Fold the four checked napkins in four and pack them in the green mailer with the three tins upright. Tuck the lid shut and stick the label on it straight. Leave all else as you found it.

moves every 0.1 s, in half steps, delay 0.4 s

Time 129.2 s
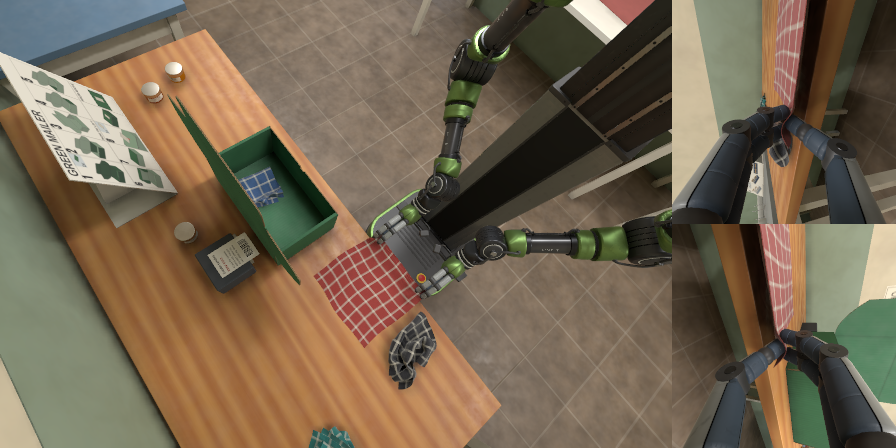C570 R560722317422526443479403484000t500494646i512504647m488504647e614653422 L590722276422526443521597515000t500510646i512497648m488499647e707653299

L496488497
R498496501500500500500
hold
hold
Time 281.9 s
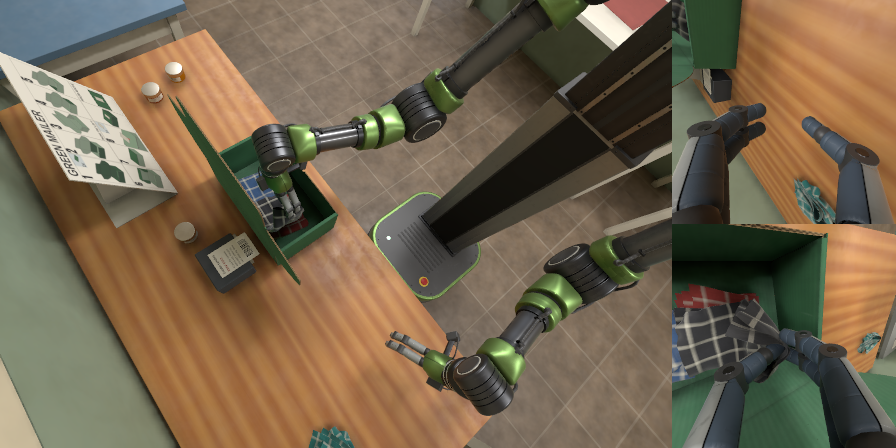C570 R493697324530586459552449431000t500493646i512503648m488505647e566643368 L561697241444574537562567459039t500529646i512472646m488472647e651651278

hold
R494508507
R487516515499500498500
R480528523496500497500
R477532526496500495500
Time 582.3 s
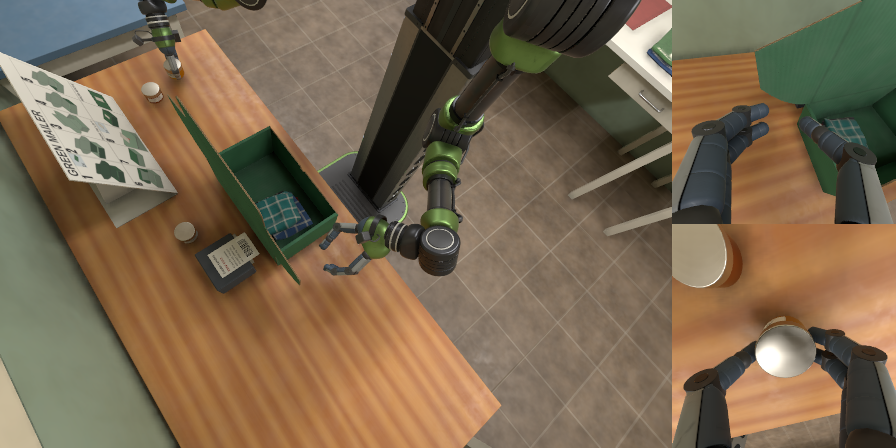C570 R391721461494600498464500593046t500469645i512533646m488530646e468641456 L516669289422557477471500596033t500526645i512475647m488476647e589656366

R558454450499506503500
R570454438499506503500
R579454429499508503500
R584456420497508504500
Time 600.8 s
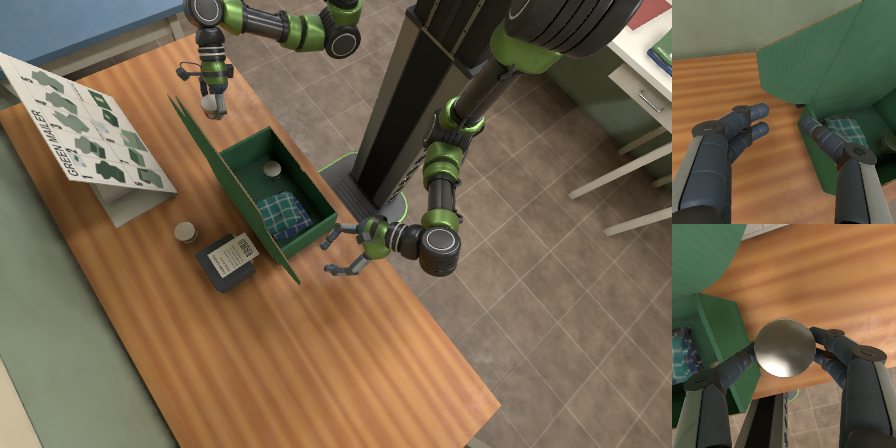C570 R441687394479597489454500589046t500469645i512533647m488531646e523657443 L517669289421557477471499596033t500526645i512475647m488476647e589656366

R572500417497486499500
R564500425497488499500
R552500438497490499500
R540504450
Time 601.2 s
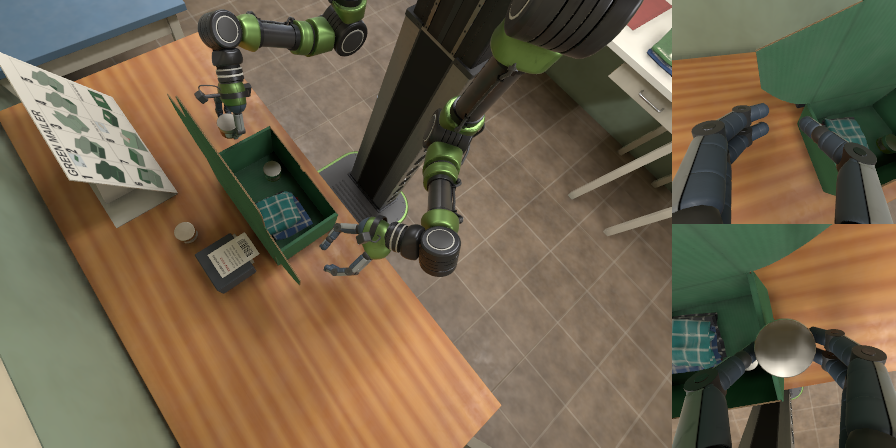C570 R453687379479597489448499585046t500469645i512533647m488531646e525657445 L517669289421557477471499596033t500526645i512475647m488476647e589656366

R528512467497494499500
R520526477
R513546485
R509564487500498500500
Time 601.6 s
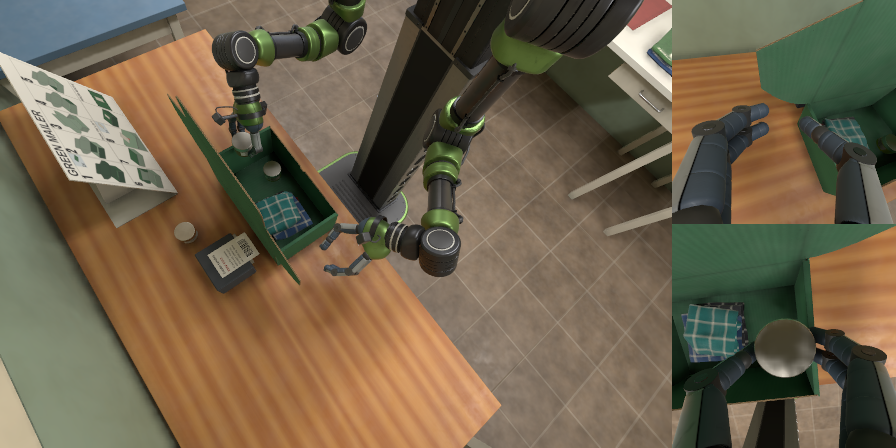C570 R463688367480597487443499582046t500469645i512533647m488531646e524657446 L517669289421557477471499596033t500526645i512475647m488476647e589656366

R508576489
R506580490500498500500
R506572493
R505558496
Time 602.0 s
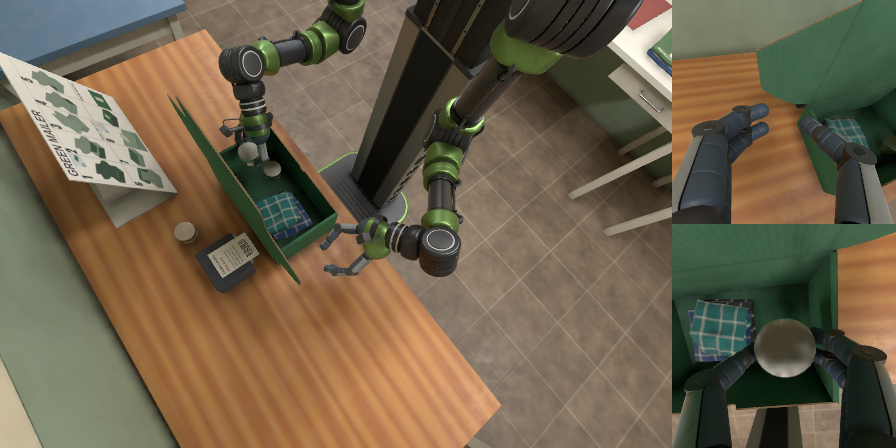C570 R465694363481597486441500581046t500469645i512533647m488531646e524657447 L517669289421557477471499596033t500526645i512475647m488476647e589656366

R504536498
hold
hold
hold
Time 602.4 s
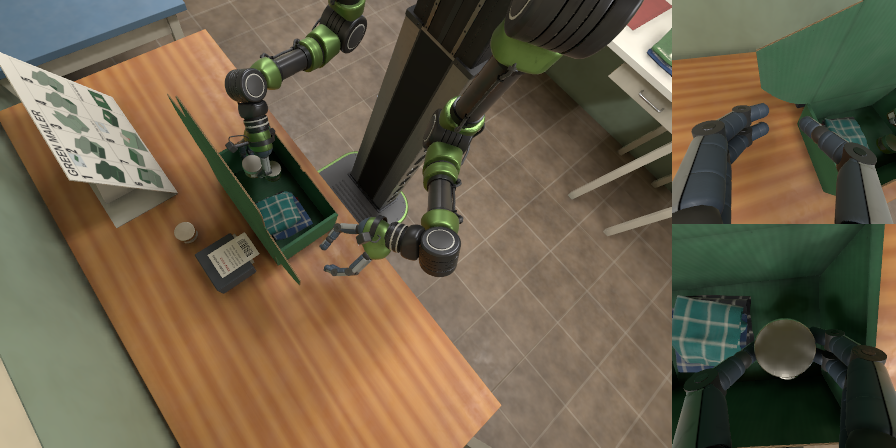C570 R466707362481597486440500580046t500469645i512533647m488531646e525657447 L517669289421557477471499596033t500526645i512475647m488476647e589656366

hold
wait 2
R499498503
hold
hold
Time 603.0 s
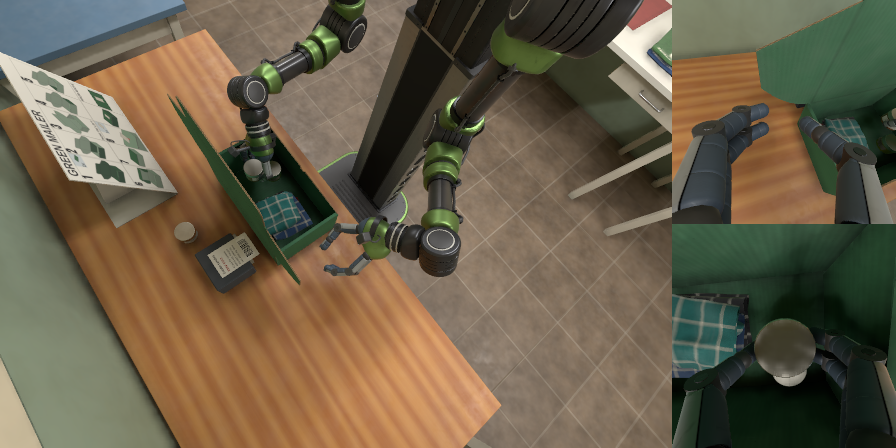C570 R466709362481597486440500580046t500469645i512533647m488531646e525657447 L517669289421557477471499596033t500526645i512475647m488476647e589656366

hold
R501510502
R501524502
R501538502
R500546500
R498546501
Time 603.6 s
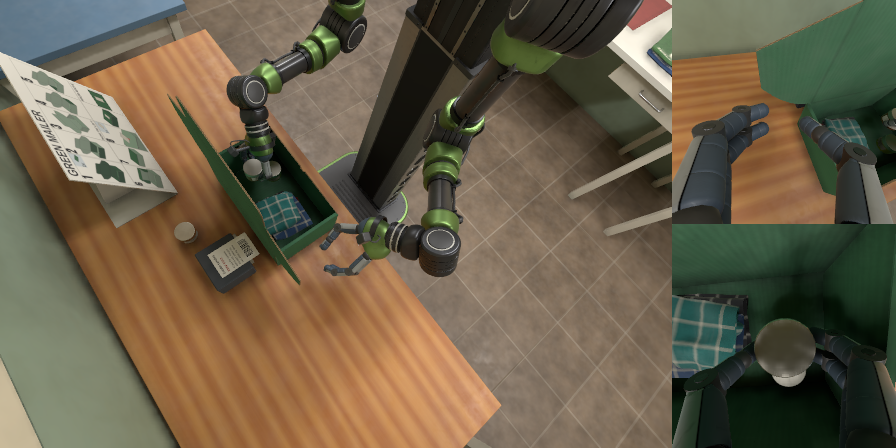C570 R466709362481597486440500580046t500469645i512533647m488531646e525657447 L517669289421557477471499596033t500526645i512475647m488476647e589656366

R498544501
R501540502
R501536502
R502530504
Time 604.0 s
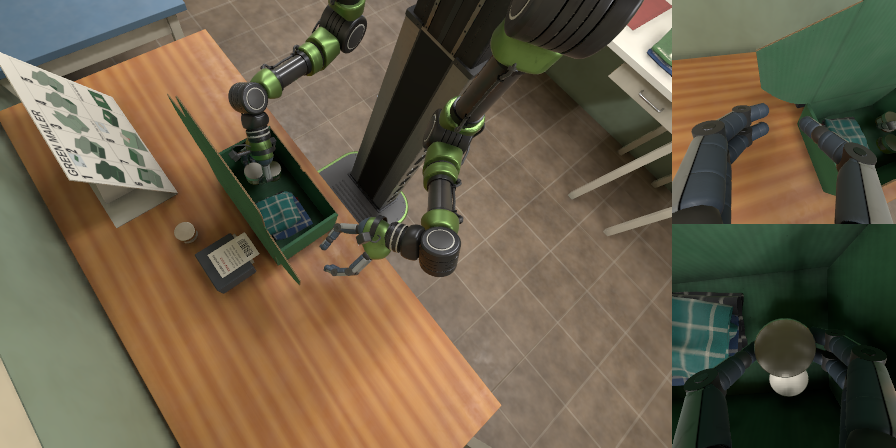C570 R466716362481597486440500580046t500469645i512533647m488531646e524657447 L517669289421557477471499596033t500526645i512475647m488476647e589656366

R501524502
hold
hold
hold
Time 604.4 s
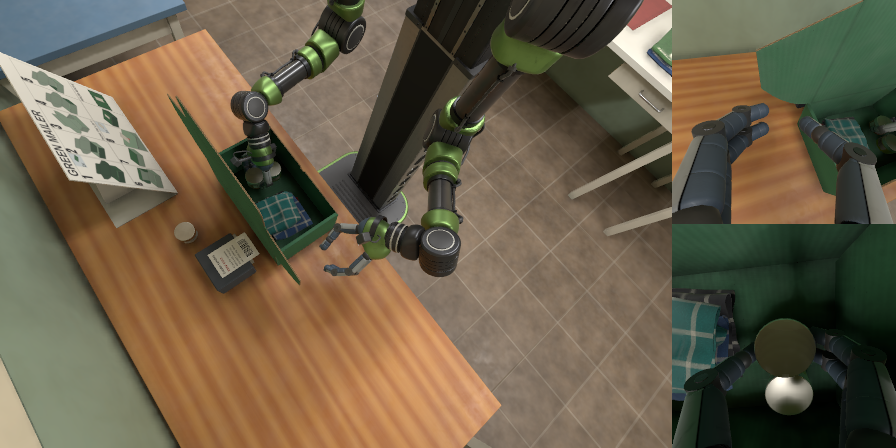C570 R465723362481597486440500580046t500469645i512533647m488531646e524657446 L517669289421557477471499596033t500526645i512475647m488476647e589656366

hold
Rt500508498i500492498m500495499
Rt500499500i500499500m500499500
Rt500498500i500502500m500502500
Rt500498500i500503500m500503500
Rt500497500i500504500m500504500
Rt500492500i500508500m500508500
Ri500505500
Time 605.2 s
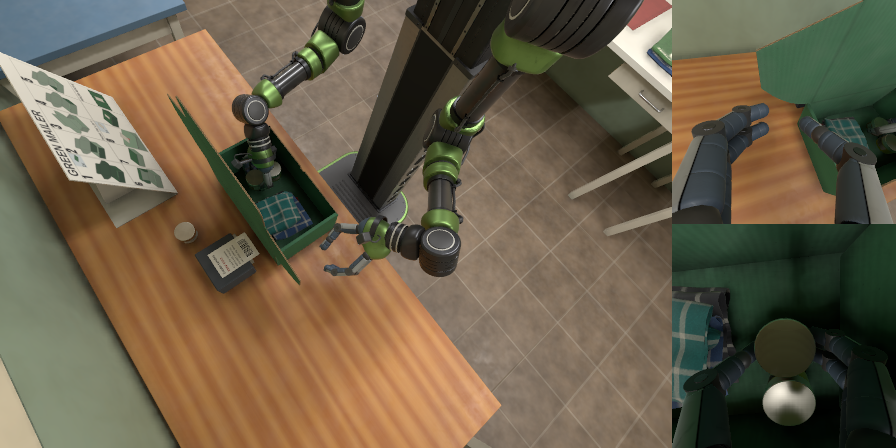C570 R465725362481597486440500580048t500467645i512534647m488531646e524657446 L517669289421557477471499596033t500526645i512475647m488476647e589656366

Rm500506500
Rt500498501
hold
hold
